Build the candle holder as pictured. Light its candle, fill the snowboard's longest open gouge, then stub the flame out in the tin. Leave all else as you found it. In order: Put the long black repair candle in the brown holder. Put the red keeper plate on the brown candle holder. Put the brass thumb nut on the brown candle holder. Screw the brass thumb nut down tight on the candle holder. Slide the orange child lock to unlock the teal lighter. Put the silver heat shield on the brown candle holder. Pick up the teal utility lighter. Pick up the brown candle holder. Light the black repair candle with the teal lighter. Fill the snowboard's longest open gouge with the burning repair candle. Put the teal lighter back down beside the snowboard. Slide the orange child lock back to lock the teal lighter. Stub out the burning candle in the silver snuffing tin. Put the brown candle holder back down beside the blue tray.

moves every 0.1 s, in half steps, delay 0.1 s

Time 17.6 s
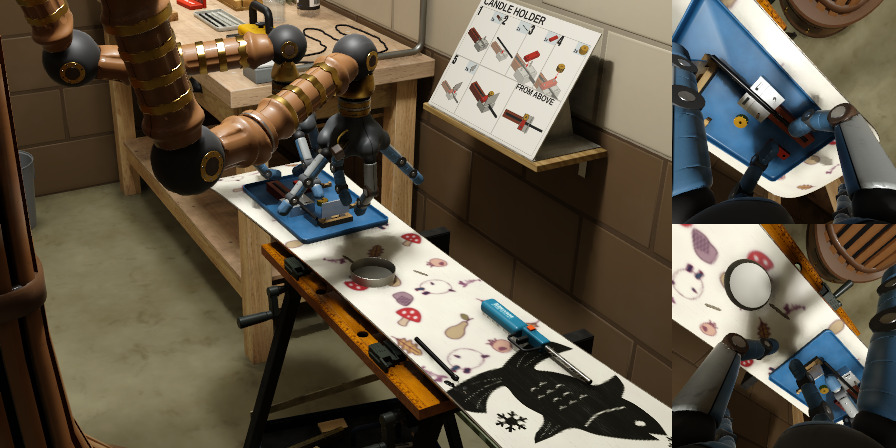C526 R514691658500600500452500588028t500476679i646500658m500524679r354500658e450635577 L481701714497600496413496452026t500522663i644500660m500476663r354500658e380630690

L536506577489498505500
L524518549493500503500
L509526521496500499500
L501530506
L498524499501500498500
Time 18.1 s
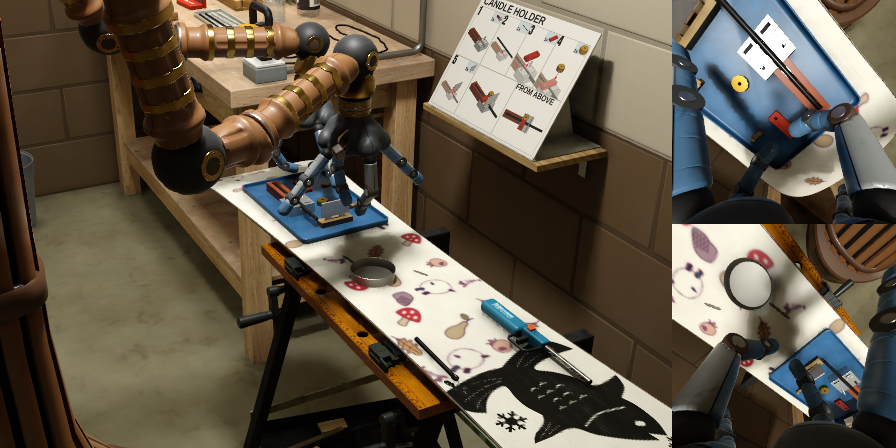C526 R514691658500600500452500588028t500476679i646500658m500524679r354500658e449635577 L488706729494599488413489451025t500522663i644500660m500477663r354500658e394619706

hold
hold
hold
hold
L498510499
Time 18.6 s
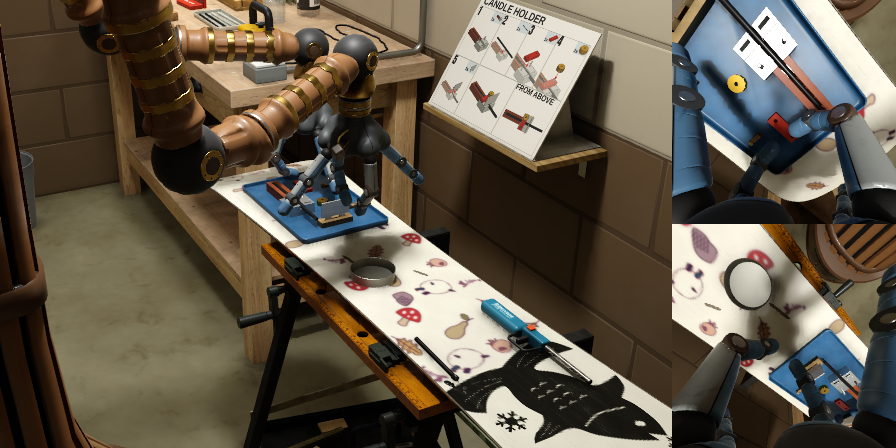C526 R514691658500600500452500588028t500476679i646500658m500524679r354500658e449635577 L488708729494599489413490451025t500522663i644500660m500477663r354500658e394619706

L498520499
L497522498500502500500
L498518499
L498514499
L498510499
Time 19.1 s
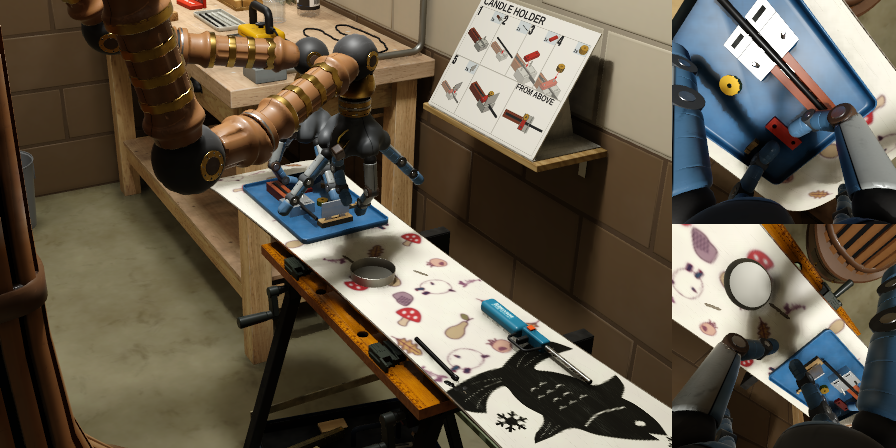C526 R514691658500600500452500588028t500476679i646500658m500524679r354500658e449635577 L488713729494599489413489452025t500522663i644500660m500477663r354500658e395619705

hold
Lt500498501i502500498m500503500
Lt500496501m500505500
Lm500505500
Lt500496501m500505500
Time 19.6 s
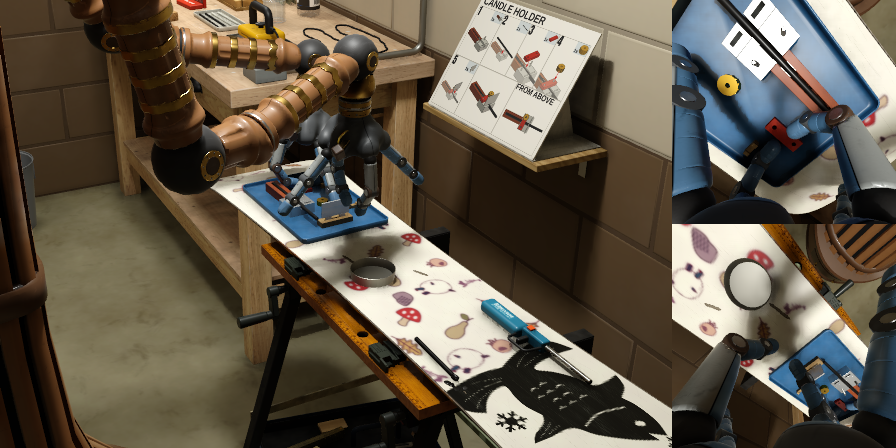C526 R514691658500600500452500588028t500476679i646500658m500524679r354500658e449635577 L488715729493599488413489452018t500518663i643500661m500481663r354500658e397618705

Lt500499500m500501500
Lt500498498i502500499m500503497r503500503
Li498500501r507500506
Lt500497498i496500503m500505497r508500506
Li493500506r507500506
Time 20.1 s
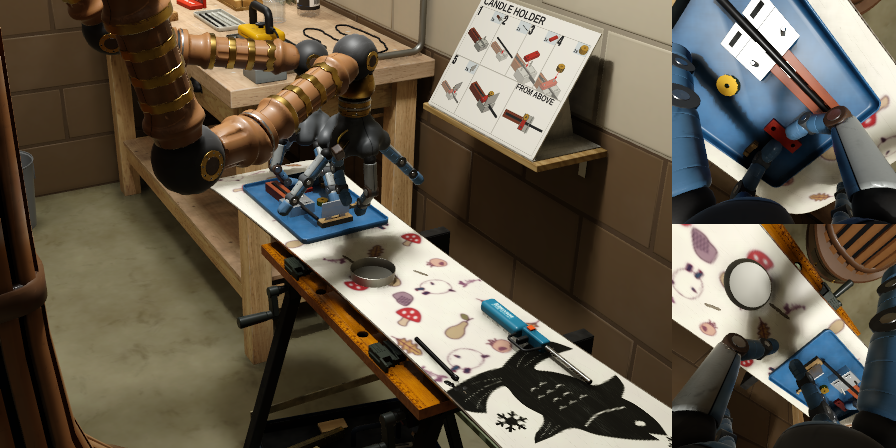C526 R514691658500600500452500588028t500476679i646500658m500524679r354500658e449635577 L488714729494599489413490452015t500517662i641500661m500482662r358500661e396619705

Li492500506r508500506
hold
Li498500501r502500502
L498490499i497500502r502500501
L498480499t500498499i496500502
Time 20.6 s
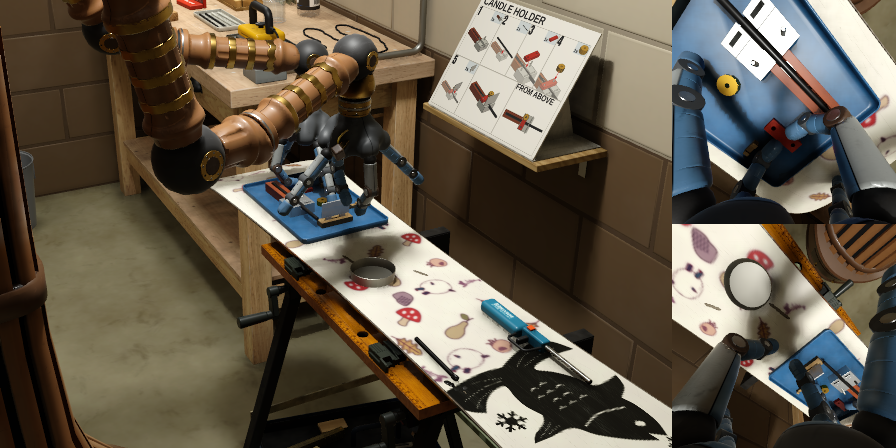C526 R514691658500600500452500588028t500476679i646500658m500524679r354500658e449635577 L488714729494599489413489452014t500516662i633500667m500483663r366500667e396619705

L498470499
L498460496500498500500r503500501
L497448493500492500500
L498444486500480500500e488504503
L494462471500456500500
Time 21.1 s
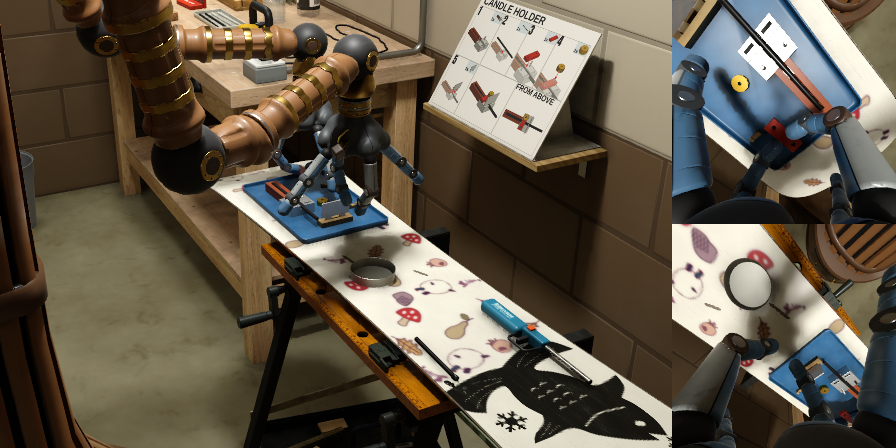C526 R514691658500600500452500588028t500476679i646500658m500524679r354500658e449635577 L488704728495599489415490448014t500516663i629500670m500483662r371500670e393620705

L490484459499432502500
L490496449499420502500
L490498449500418500500
L488500447500420500500
L490498449500420500500
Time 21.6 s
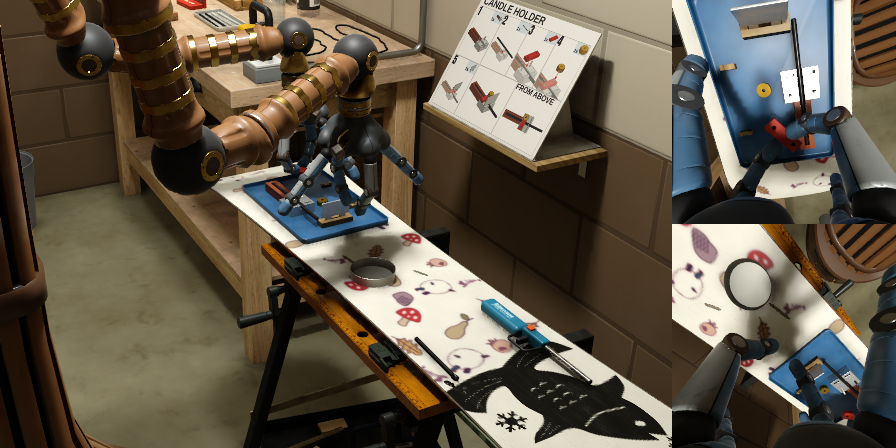C526 R514691658500600500452500588028t500476679i646500658m500524679r354500658e449635577 L486700717503599488466490407014t500516663i629500670m500483662r371500669e386628693

L490498449500418500500
L490498449502420501500
L491498454502428501500
L492500463500440500500
L495510477500462500500t500497498m500503499r500500501
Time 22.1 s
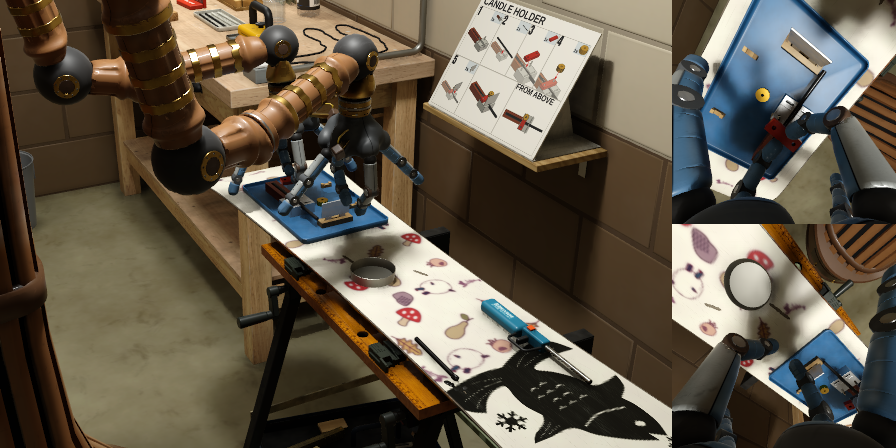C526 R514691658500600500452500588028t500476679i646500658m500524679r354500658e450635577 L484700704510599493537490408014t500517663i629500670m500483662r371500669e379634676

L497520488501484498500
L498514496
L498504499
hold
hold
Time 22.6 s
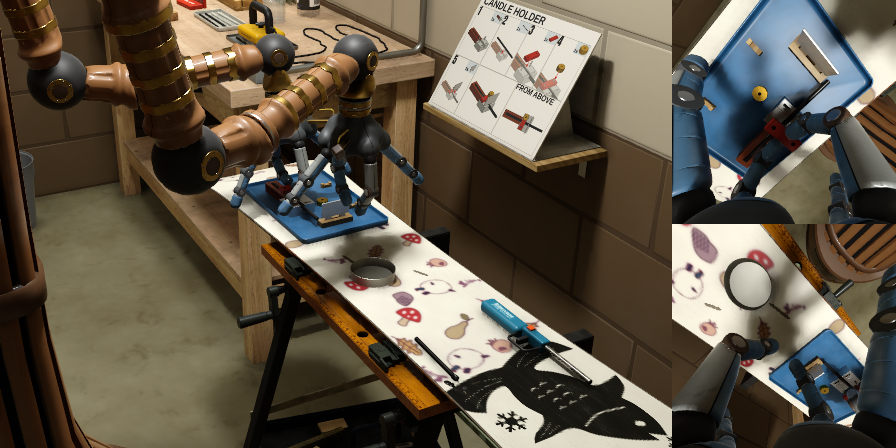C526 R514691658500600500452500588028t500476679i646500658m500524679r354500658e450635577 L484703702512599495548490413014t500516663i629500670m500483663r371500670e377636672

L500502500500500500500
L502508501499498502500
L502512501
L500512500
L498510499e500498510
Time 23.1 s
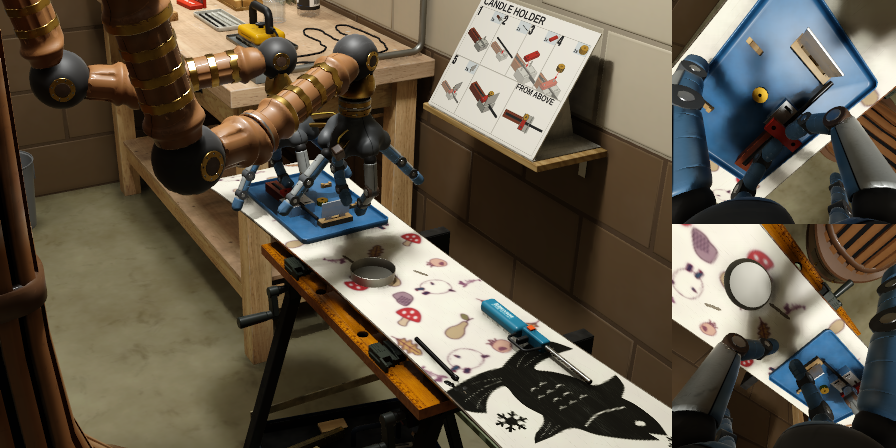C526 R514691658500600500452500588028t500476679i646500658m500524679r354500658e450635577 L484705702511599494549490413014t500516663i629500670m500483663r371500670e378635673

L498510499
L497512500
L498510499m500503498
L498506499t500499499m500501499
Lt500501500m500499500
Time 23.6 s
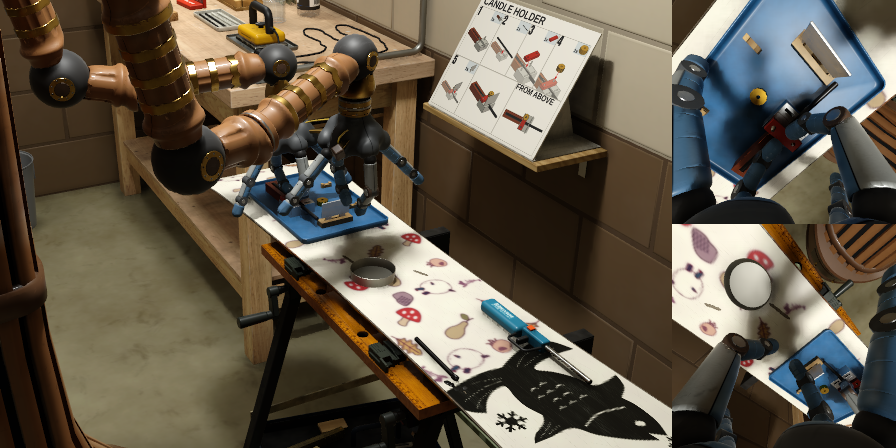C526 R514691658500600500452500588028t500476679i646500658m500524679r354500658e450635577 L484708702511599494549489413014t500516663i629500670m500483663r371500670e377635674

Lt500502500m500499500
Lt500503500m500498500
Lt500503500m500497500
Lt500505500i503500498m500495500r497500498
Li510500494r490500493
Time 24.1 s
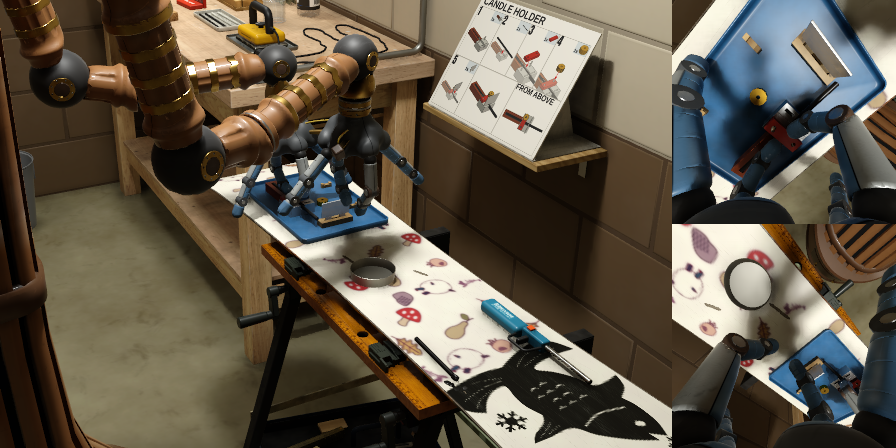C526 R514691658500600500452500588028t500476679i646500658m500524679r354500658e450635577 L484709702511599494549489413020t500519663i629500670m500480663r371500670e377635674

Li511500492m500498500r487500491
Li511500492r488500491
Li507500494r493500494
Li506500495r496500496
hold
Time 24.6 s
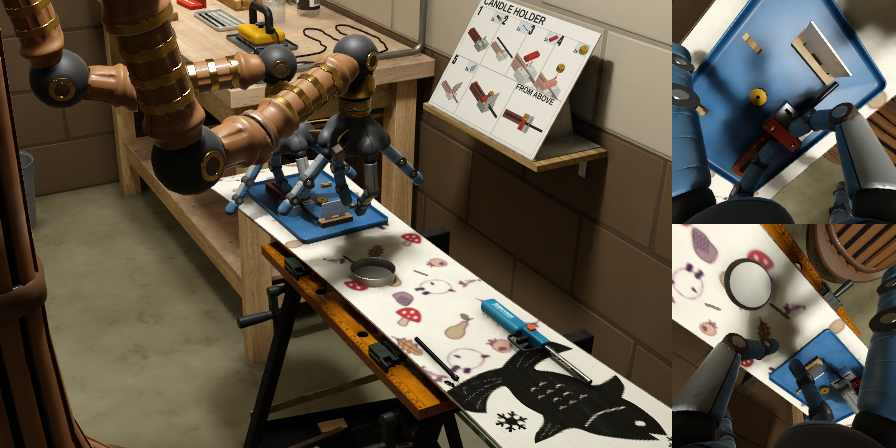C526 R514691658500600500452500588028t500476679i646500658m500524679r354500658e450635577 L484709702511599494549489413026t500523663i643500660m500477663r357500660e377635674

Lr496500496
hold
hold
hold
L500498500
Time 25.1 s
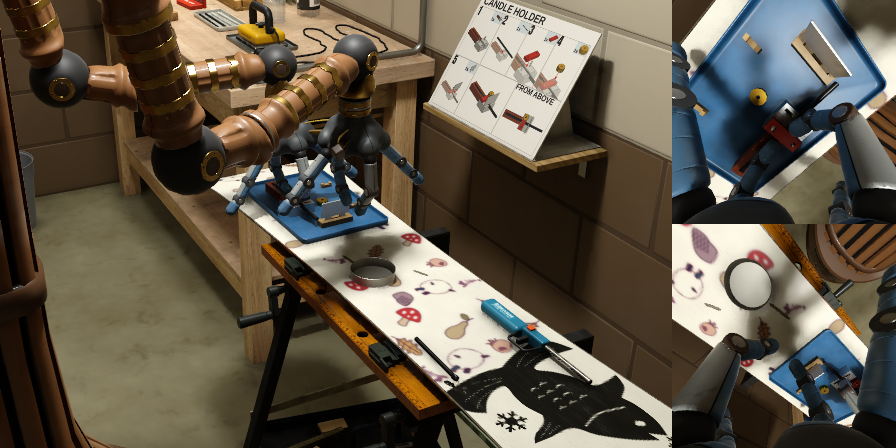C526 R514691658500600500452500588028t500476679i646500658m500524679r354500658e450635577 L484709702511599494549489413026t500523663i645500658m500477663r358500661e377635674

hold
hold
hold
L498482499
L497462500
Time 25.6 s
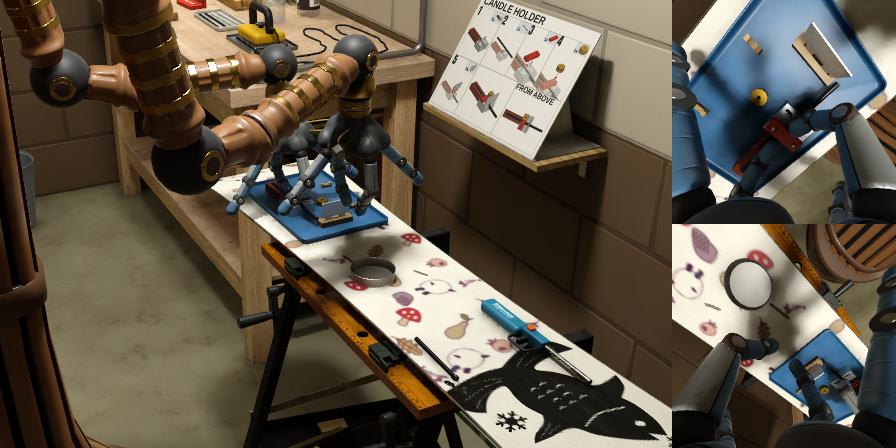C526 R514691658500600500452500588028t500476679i646500658m500524679r354500658e450635577 L484708702511599494549489413026t500523663i645500658m500477663r358500661e377635674

L495448507502504501500
R499498502 L490446517500514503500
R494498518500494500500 L479462546501538506500
R486498539500486500500 L467482577500562510500
R478498565500478500500 L460494594501574513500
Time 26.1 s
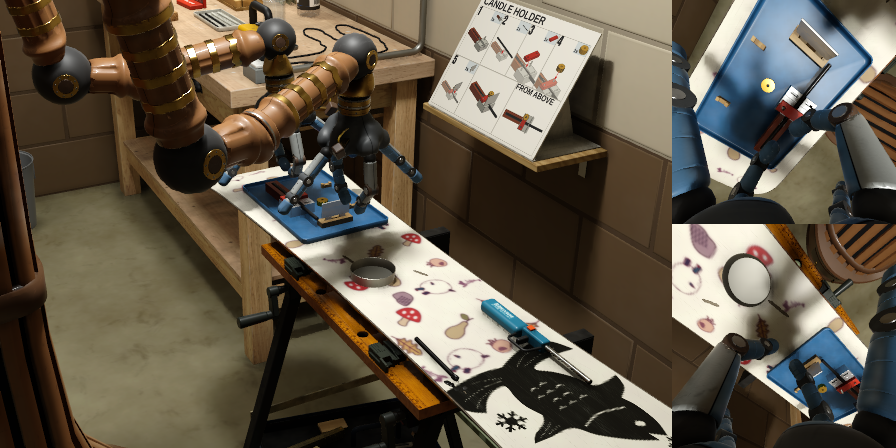C526 R513691661500600500449500586028t500476679i646500658m500524679r354500658e450635578 L481697710507600494530492405026t500523663i646500658m500477663r358500661e378634677

R473496586500472500500 L457494597503578512500e510476571
R470496594500468500500 L456494596505578511500e503476568
R467494597503466500500 L454494595507576510500e498478560
R467494597503466500500 L455492593509576509500e492482553
R468494595503466500500 L456492592510576507500e486484547
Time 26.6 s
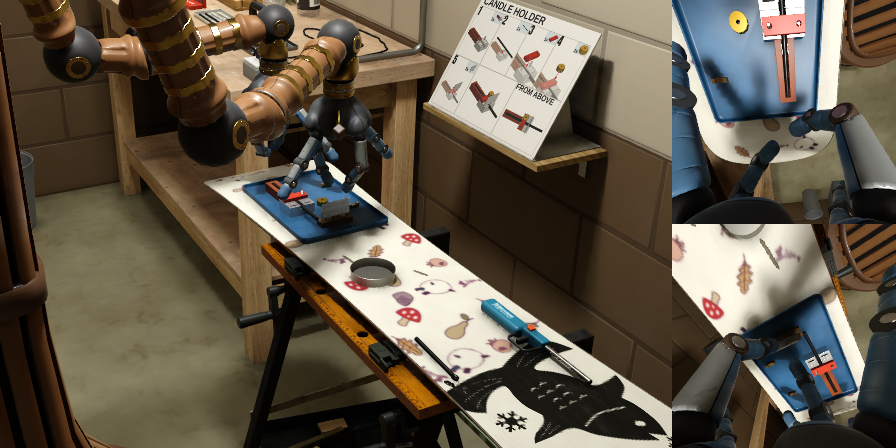C526 R506691685500600499427500568028t500476679i646500658m500524679r354500658e458630591 L469696737493600498459496409026t500523663i646500658m500477663r358500661e379629693

R472498591503468500500 L460494587511572505500e479488539
R475506580502472501500 L464494578512566504500e477490533
R482518556502480501500 L472496556508550503500
R489530532503488500500 L482496536506532502500
R495546511 L490496515504514501500
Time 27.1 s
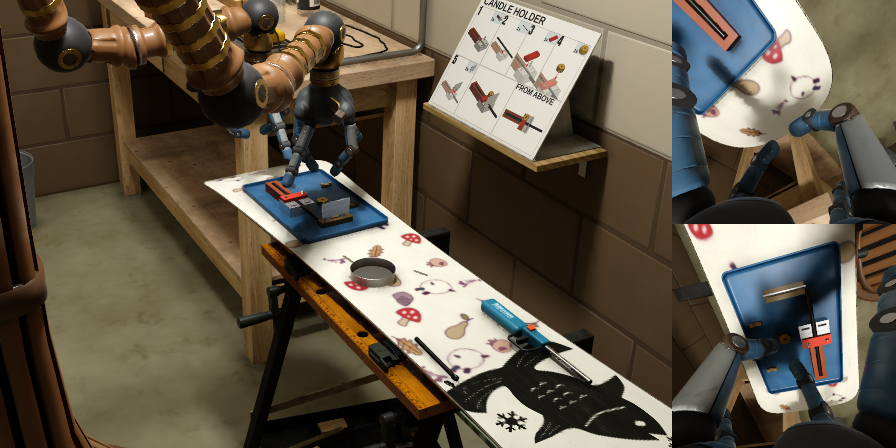C526 R500694706500600498412501548028t500476679i646500658m500524679r354500658e464621608 L460695758493599511415499447026t500523663i646500658m500477663r358500661e373627702

R497552500
R499548494 L501496496500500500500
R501536496
R500518497
hold
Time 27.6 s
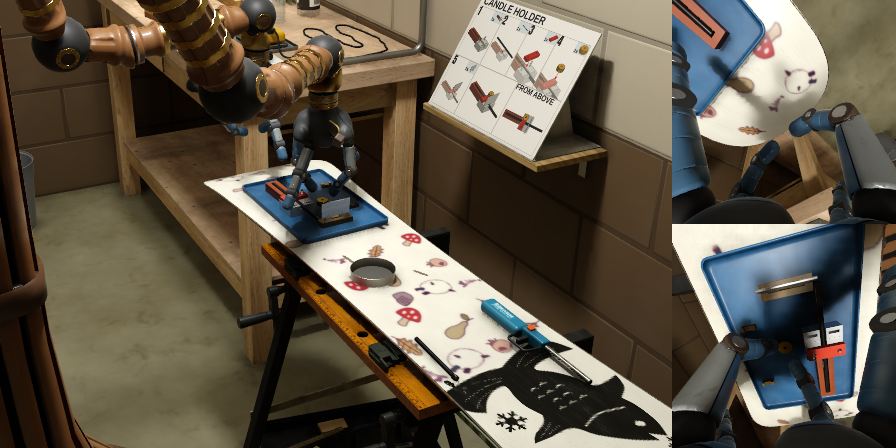C526 R499706708500600499412500547028t500476679i646500658m500524679r354500658e464619611 L459695759493599512413500450026t500523663i646500658m500477663r358500661e371627702

hold
hold
hold
hold
hold
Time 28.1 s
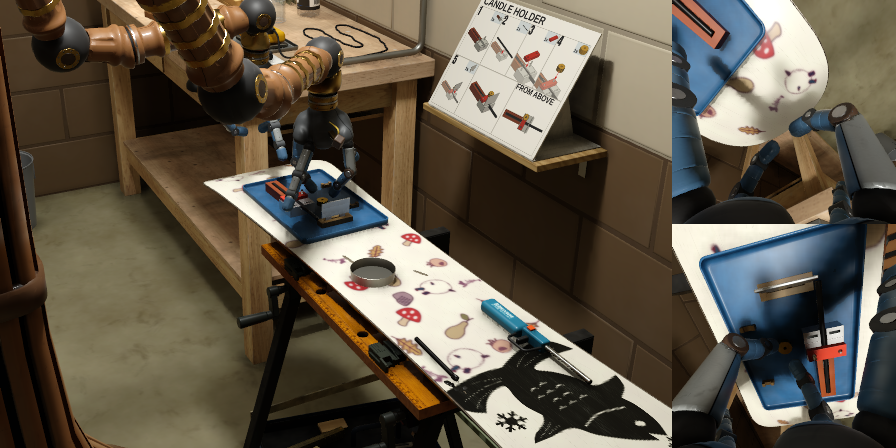C526 R499706708500600500412500547028t500476679i646500658m500524679r354500658e464620610 L459695759493599512413500450026t500523663i646500658m500477663r358500661e371627702

R501498496 L501498496
hold
hold
hold
R498510496
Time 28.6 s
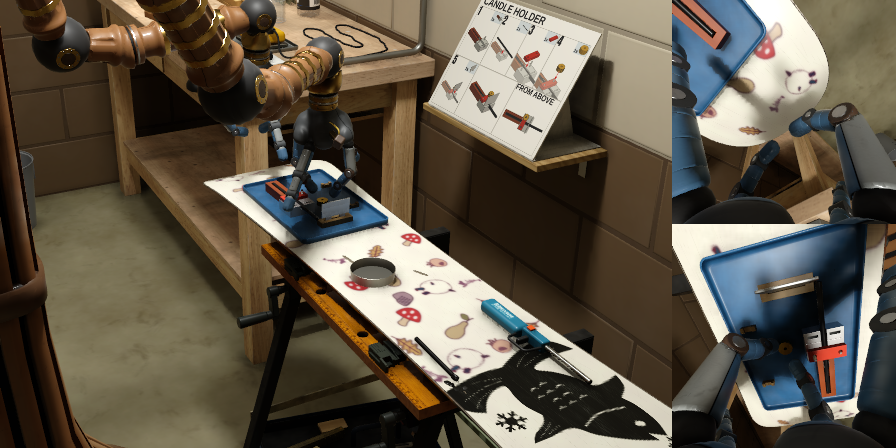C526 R499706708500600500412500547028t500476679i646500658m500524679r354500658e464620610 L459695759493599512413500450026t500523663i646500658m500477663r358500661e372627702

R496522495500498500500
R495524497
R497520498
R500510497
hold
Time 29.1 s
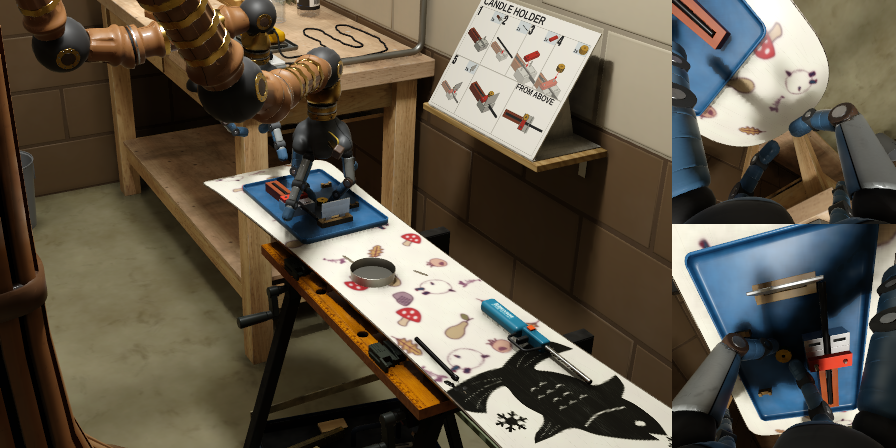C526 R499711707500600500411500546028t500476679i646500658m500524679r354500658e464619611 L459695759493599512413500450026t500523663i646500658m500477663r358500661e372627702

Rt500503500m500497500
Rt500505500m500495500
Rm500495500
Rt500505500m500495500
Rt500502499i499500501m500496498r501500501
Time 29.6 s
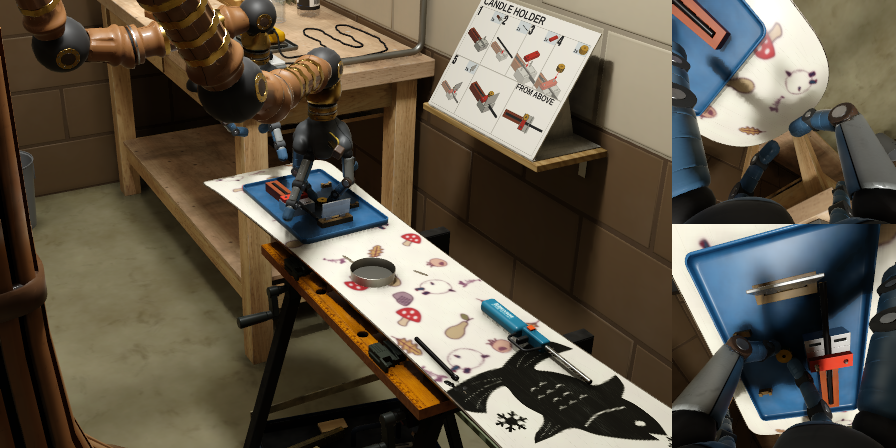C526 R499711707500600500411500546021t500480679i646500658m500521679r354500658e464619611 L459695759493599512413500450026t500523663i646500658m500477663r358500661e372627702

Rt500504497i495500504m500494496r505500504
Ri493500506r507500506
Rt500506498i492500506m500492497r508500506
Ri492500506r508500506
Ri492500506r508500506
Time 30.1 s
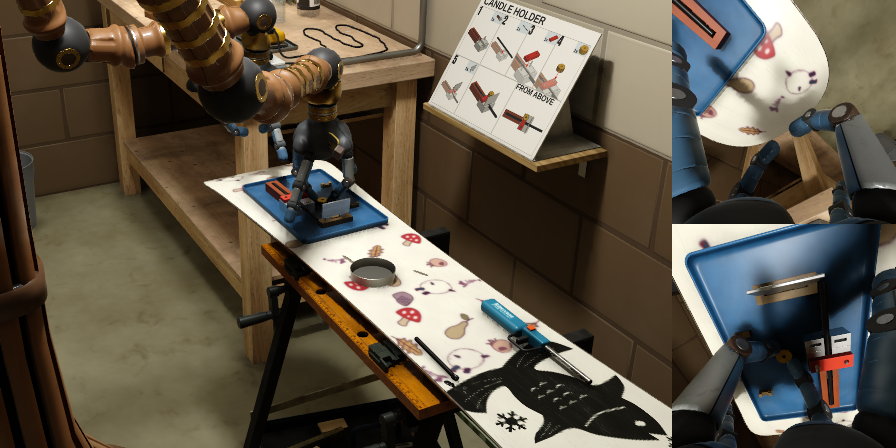C526 R499711707500600500411500547020t500481679i638500664m500520679r362500664e464619611 L459695759493599512413500450026t500523663i646500658m500477663r358500661e372627702

Ri492500505r508500505
hold
Ri495500503r505500503 L500502497
R500492497 L503518500
R500480497 L504536501
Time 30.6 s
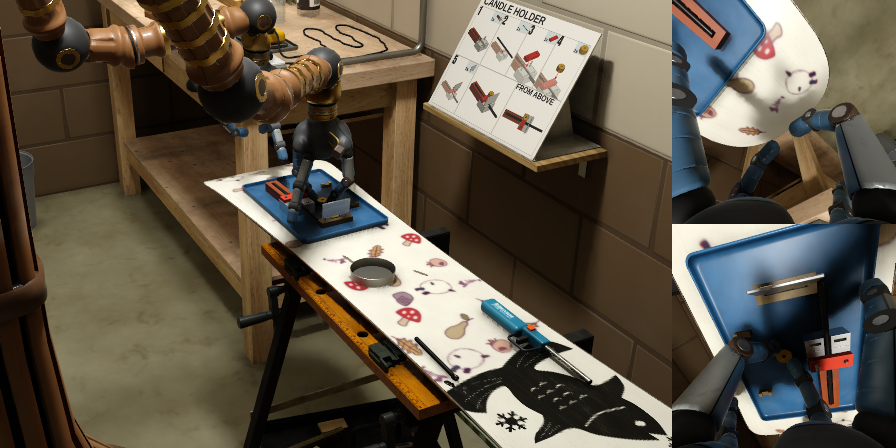C526 R499711707500600500411500547020t500481679i629500670m500520680r371500670e464619611 L460696759493599512413500450026t500523663i646500658m500477663r358500661e372627702

R500466497 L503540500
R500456497 L503534500
R497444498500496500500 L501518498
R491438496500490500500 L500504497
R474458491500468500500
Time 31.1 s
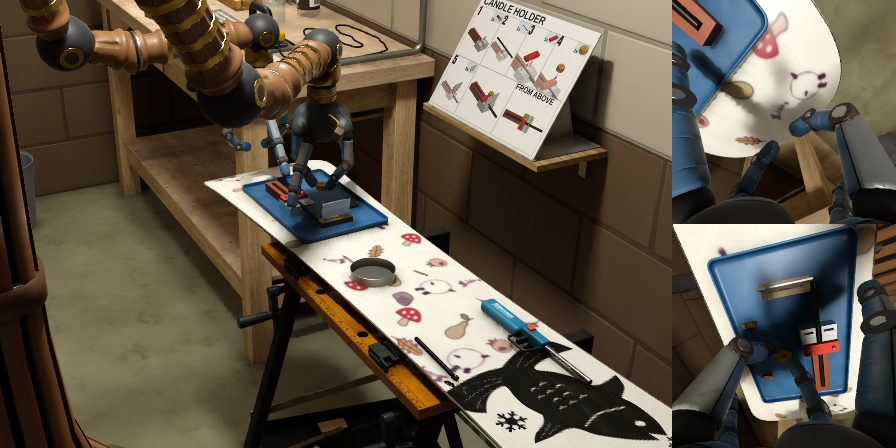C526 R499699707500600500410500545020t500481679i627500671m500520680r372500671e463621609 L461704760493599512413499450026t500523663i646500658m500477663r358500661e373626702

R459486488500446500500
R455502487500442500500
R463506490500452500500
R479514492499472502500
R492518497499490502500
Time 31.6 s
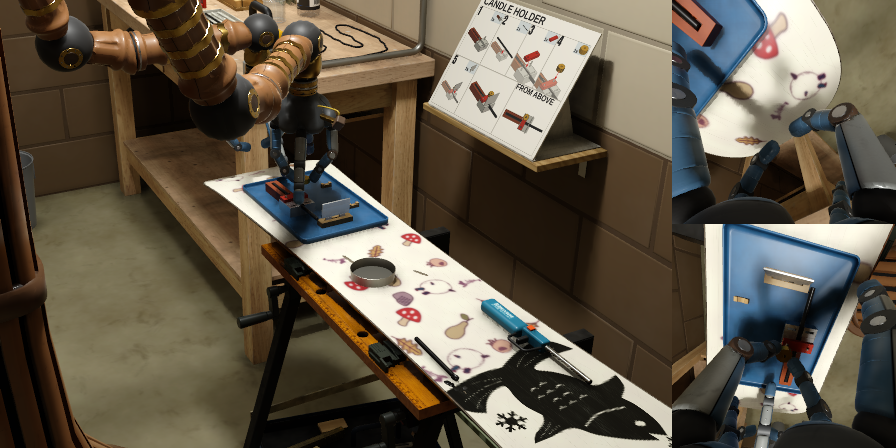C526 R489697705500600500400500503020t500481679i627500671m500520680r372500671e461624604 L460704760493599512413500450026t500523663i646500658m500477663r358500661e373627702

R498512499
hold
hold
hold
R499502494503498500500 L498508496
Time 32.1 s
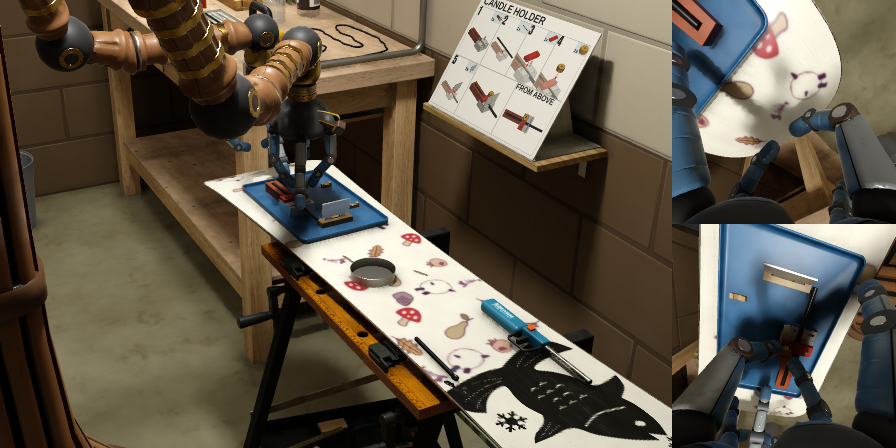C526 R489700705500600500400500502020t500481679i627500671m500520680r372500671e461624604 L461704760493599512413500450026t500523663i646500658m500477663r358500661e373627702

R499506494 L496520495
R499506494 L495522494
R500504497 L493518495
R500506497 L493510495501500498500
R498504499t500504498i499500500m500494497r501500500 L493502495
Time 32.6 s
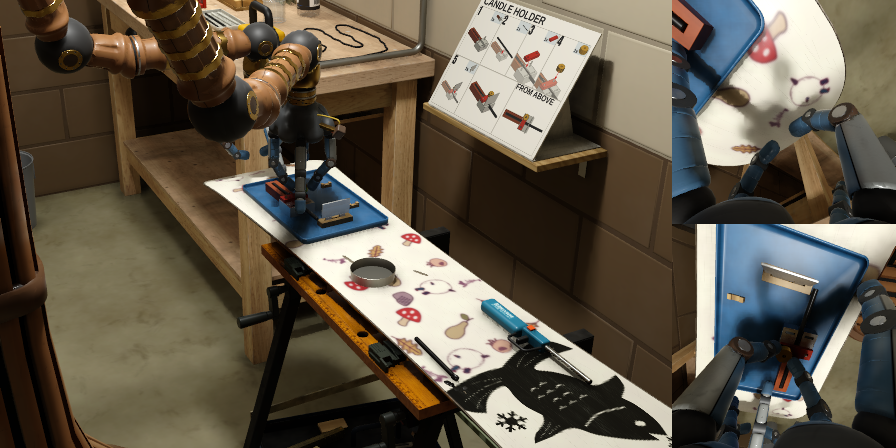C526 R488702705500600501400500501020t500481679i627500671m500520680r372500671e460624603 L459709759493599512413500450026t500523663i646500658m500477663r358500661e373627701

Rt500501499m500498499
R500498497t500499500i501500500m500501500r499500500
Rt500499500i501500500r499500500
Rt500498500m500502500
Rt500498500m500503500
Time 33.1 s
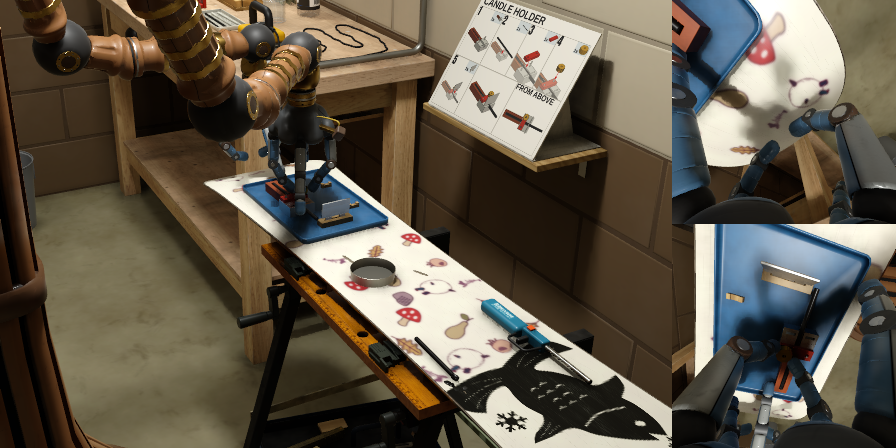C526 R488702705500600501400500501023t500479680i628500671m500522680r372500671e460624603 L459709759493599512413500450026t500523663i646500658m500477663r358500661e372628700

Rt500495500i503500498m500506500r497500498
Rt500495499i510500493m500504499r490500493
Ri514500490r486500490
Ri513500490r487500490
R500496497i509500493r491500493
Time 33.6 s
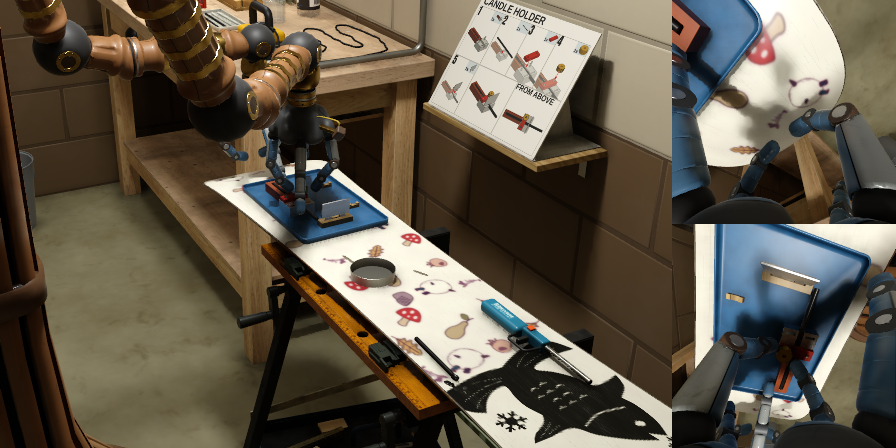C526 R488702705500600501400500501033t500474679i638500664m500526679r362500664e460624603 L459709759493599512413500450026t500523663i646500658m500477663r358500661e372628700

R500486497i505500496r495500496
R500476497i503500498r497500498
R498472499i501500499r499500499
R498476496
R500486497i501500499r499500499
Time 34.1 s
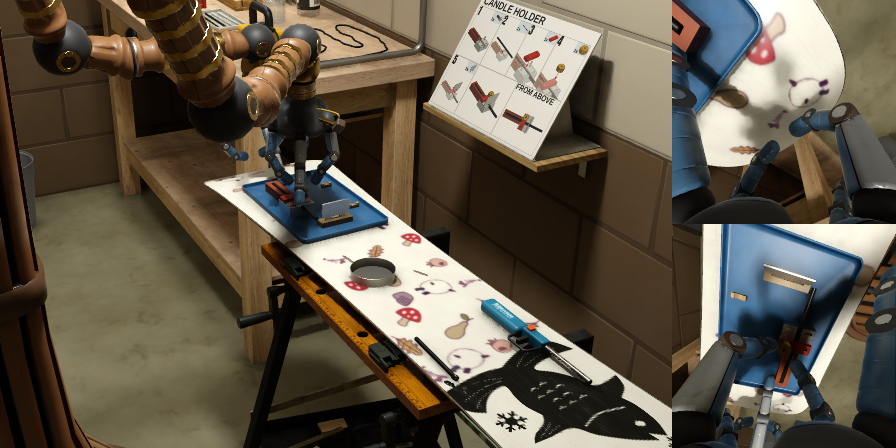C526 R488697705500600501400500501034t500473679i644500659m500527679r356500659e460625603 L459709759493599512413500450026t500523663i646500658m500477663r358500661e372628700

Ri503500497r497500497
hold
hold
Rt500496502i501500499m500504502r499500499
Rt500476507i493500505m500524506r507500505
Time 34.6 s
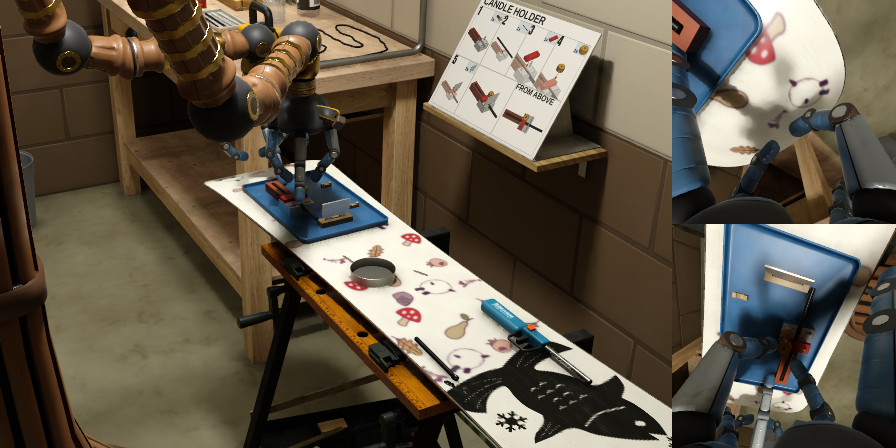C526 R488697705500600501400500501034t500473679i644500660m500527679r356500660e461624603 L459710759493599512413500450026t500523663i646500658m500477663r358500661e372628700

Rt500446507i480500513m500553507r520500513
Rt500435502i472500516m500571500r528500516
Rt500442493i477500510m500561493r523500510
Rt500467492i486500504m500536492r514500504
hold
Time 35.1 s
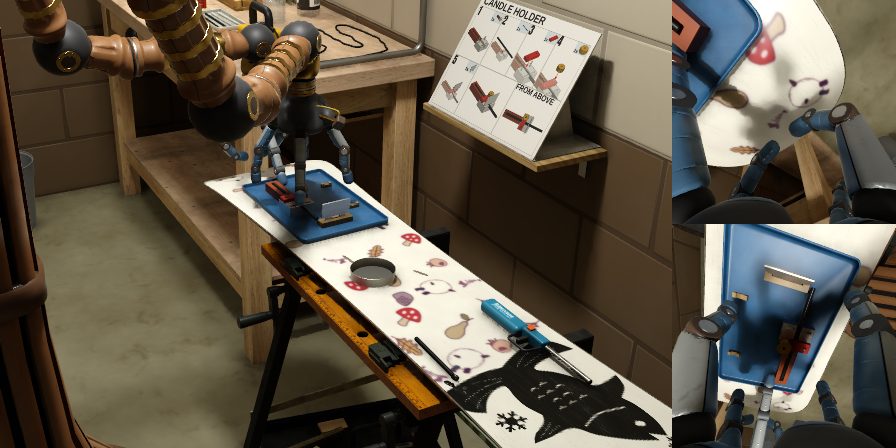C526 R488697705500600501400500501183t500398682i612500679m500601682r388500679e461624603 L459709759493599512413500450026t500523663i646500658m500477663r358500661e372628700

hold
hold
hold
hold
Rt500508500i494500500m500495500r506500500
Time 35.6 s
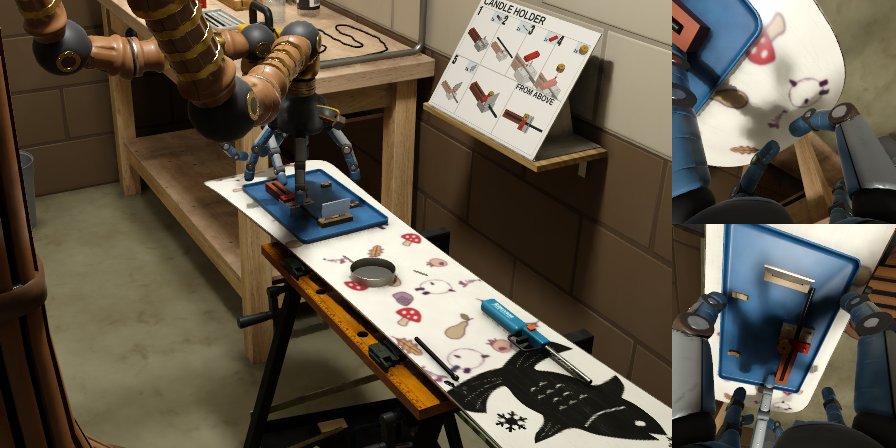C526 R488697705500600501400500501195t500390679i609500679m500609679r390500679e461624603 L459709759493599512413500450026t500523663i646500658m500477663r358500661e372628700

Rt500513500i488500500m500489500r512500500
Ri488500500m500489500r512500500
Rt500508500i488500500m500490499r512500500
Rt500505500i488500500m500490499r512500500
Rt500505500i488500500m500489500r512500500
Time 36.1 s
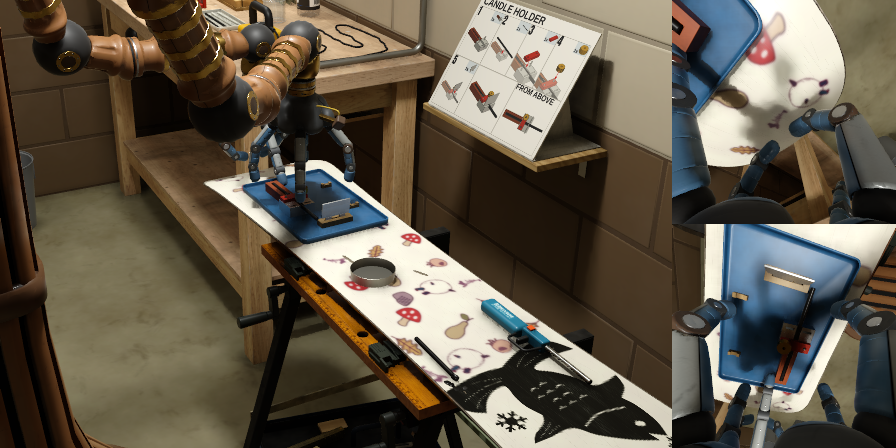C526 R488697705500600501400500501171t500405679i594500679m500595679r406500679e461624603 L459709759493599512413500450026t500523663i646500658m500477663r358500661e372628700

Rt500506500i488500500m500488500r512500500
Rt500507500i488500500m500488500r512500500
Rt500508500i488500500m500488500r512500500
Rt500508500i488500500m500488500r512500500
Rt500509500i488500500m500488500r512500500
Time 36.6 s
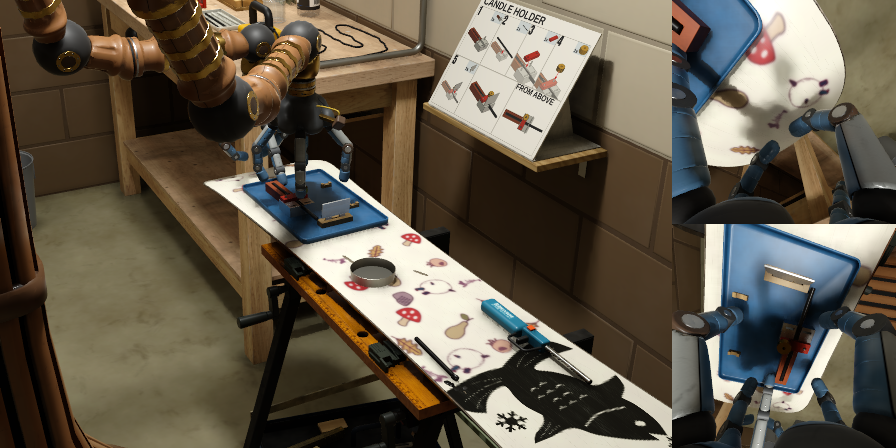C526 R488697705500600501400500501143t500415679i575500679m500577679r425500679e461624603 L459709759493599512413500450026t500523663i646500658m500477663r358500661e372628700

Rt500509500i488500500m500488500r512500500
Rt500510500i488500500m500488500r512500500
Rt500509500i488500500m500488500r512500500
Rt500511500i488500500m500488500r512500500
Rt500512500i488500500m500488500r512500500
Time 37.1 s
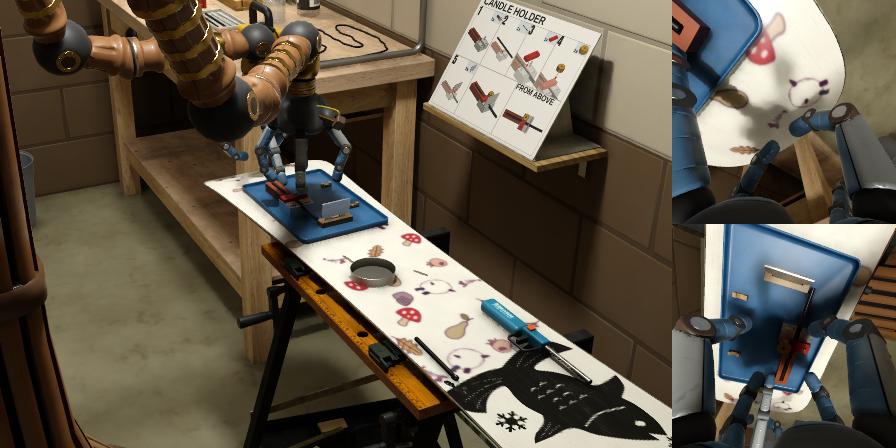C526 R488697705500600501400500501110t500430679i557500679m500559679r442500679e461624603 L459709759493599512413500450026t500523663i646500658m500477663r358500661e372628700

Rt500512500i488500500m500488500r512500500
Rt500512500i488500500m500488500r512500500
Rt500513500i488500500m500488500r512500500
Rt500513500i487500500m500488500r512500500
Rt500513500i487500500m500487500r512500500
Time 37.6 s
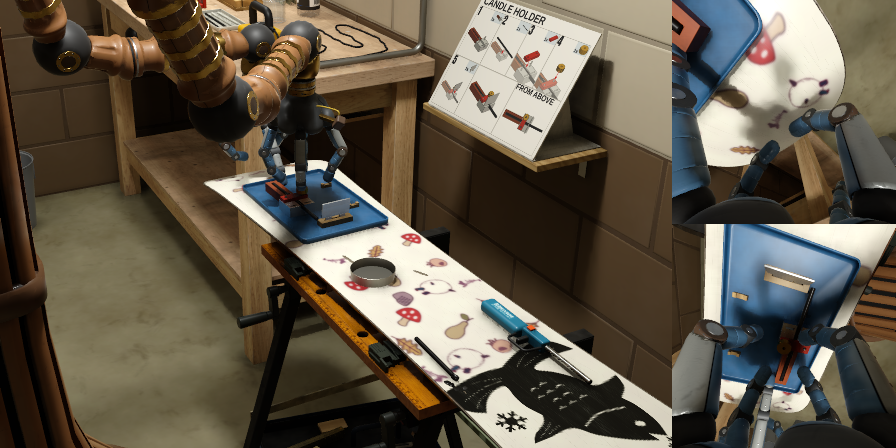C526 R488697705500600501400500501072t500450679i540500679m500542679r460500679e461624603 L459709759493599512413500450026t500523663i646500658m500477663r358500661e372628700

Rt500513500i488500500m500487500r512500500
Rt500513500i494500500m500494500r506500500
Rt500513499i496500499m500494499r505500499
Rt500502498i495500498m500495498r505500498
Rt500503497i491500496m500489496r510500496
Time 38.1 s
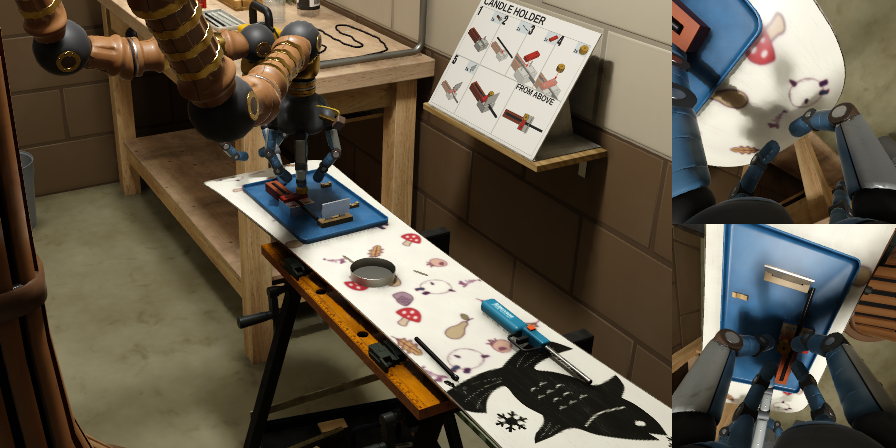C526 R488697705500600501400500501039t500470679i527500679m500528679r472500679e461624603 L459709759493599512413500450026t500523663i646500658m500477663r358500661e372628700

Rt500504500i499500500m500498500r501500500
Rt500502501
Rt500501502i504500502
Rt500499500i501500500m500500501r500500501
R500498497500492500500t500503499i495500498m500495498r505500498
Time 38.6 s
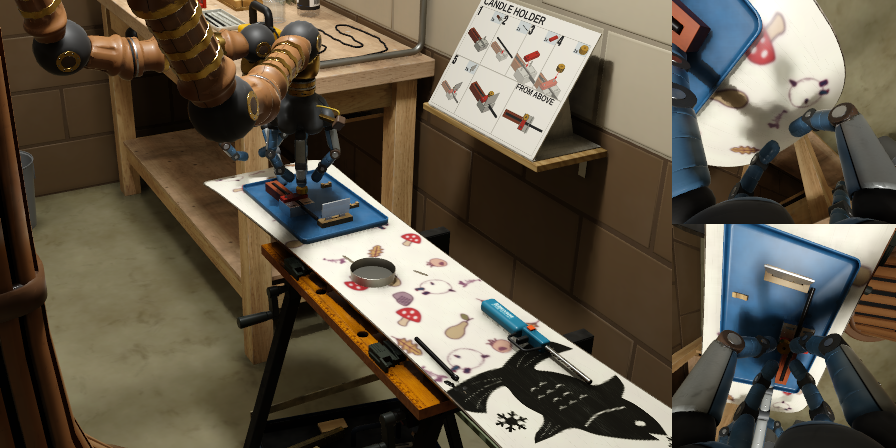C526 R488697705500600501400500501034t500471679i525500678m500525678r475500678e461624603 L459709759493599512413500450026t500523663i646500658m500477663r358500661e372628700

R500498497500480500500t500501500i499500500m499500500r501500500
R500498497500464500500t500503499i496500499m500497498r503500498
R500500497500448500500t500505498i494500497m500494497r506500497
R500500497500438500500t500499501i502500501m500502501r498500501
R500500497500432500500t500499501i505500502m500505502r495500502
